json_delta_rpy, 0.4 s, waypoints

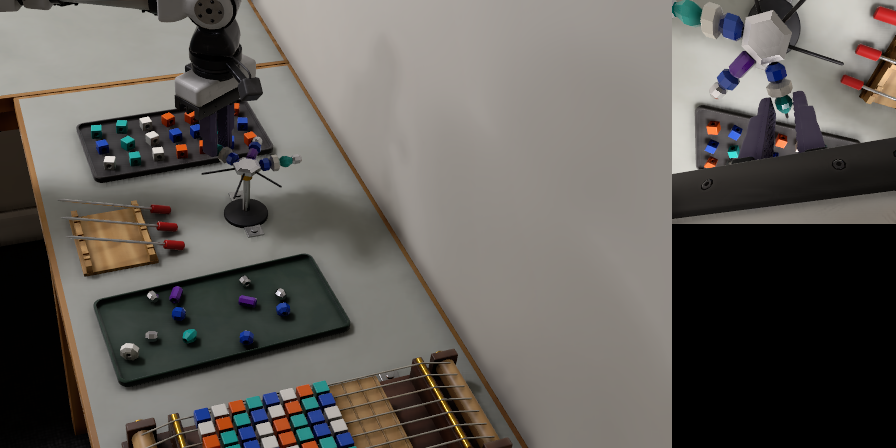R 779 100 98, 1 -1 -100, -94 -34 -1, 19. Base. Camera 279 -969 930, 43 64 -64, 86 -50 7

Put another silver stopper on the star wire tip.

{"arm": {"position": {"x": -3.9, "y": -14.9, "z": 20.4}, "rotation": {"roll": -0.3, "pitch": 0.3, "yaw": -1.0}}}
